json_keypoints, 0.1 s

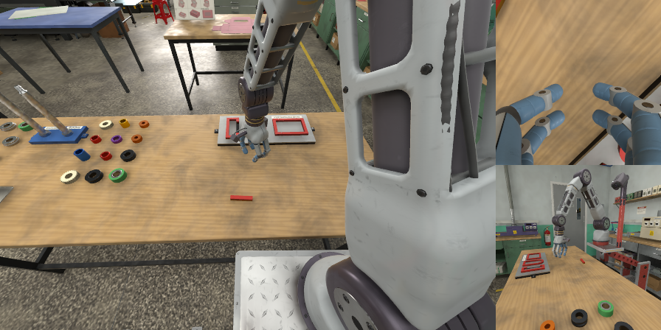R 719 164 65, 0 -1 -100, 78 63 -1, 34, tips 18 -25 147, 18 25 147, -18 25 147, -18 -26 147. Base. Head 0 53. Camera 280 189 566, 60 0 -80, -1 -100 0
{"arm": {"points": [719.0, 165.1, 184.7, 698.1, 146.7, 64.9, 740.2, 180.8, 64.5], "thumb": [18.3, -25.2, 146.6], "index": [18.4, 25.0, 146.7], "middle": [-18.4, 25.1, 146.8], "ring": [-18.4, -25.6, 147.0]}, "base": [0.0, 0.0, 0.000], "head": [-0.007, 0.922]}

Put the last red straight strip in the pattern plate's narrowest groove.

{"arm": {"points": [659.4, 181.4, 184.7, 633.3, 169.4, 65.1, 683.0, 191.1, 64.3], "thumb": [18.3, -25.8, 146.5], "index": [18.4, 25.1, 146.7], "middle": [-18.4, 25.2, 146.7], "ring": [-18.4, -25.7, 147.0]}, "base": [0.0, 0.2, 0.000], "head": [-0.009, 0.923]}
